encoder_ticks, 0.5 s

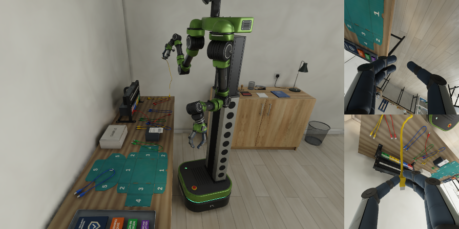R joints 86 36 113 38 -108 -163, 245 -701 1312, 46 21 -86, -41 91 0, 6, tips 0 -11 145, 12 11 146, -12 13 147. L joints 33 -23 128 -28 -111 -35, 281 427 991, 33 34 -88, -94 6 -33, 22, tips 0 20 146, 12 -19 147, -12 -19 147. Torso joints 776. Base. Camera 637 1315 1706, -20 -86 -46, -97 23 -1
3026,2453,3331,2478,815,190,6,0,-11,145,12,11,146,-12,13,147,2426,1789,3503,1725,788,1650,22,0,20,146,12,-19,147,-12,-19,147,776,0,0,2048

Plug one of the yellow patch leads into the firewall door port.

2996,2411,3348,2446,844,198,0,0,-1,141,12,3,143,-12,2,143,2426,1790,3503,1725,788,1650,22,0,20,146,12,-19,147,-12,-19,147,776,0,0,2048
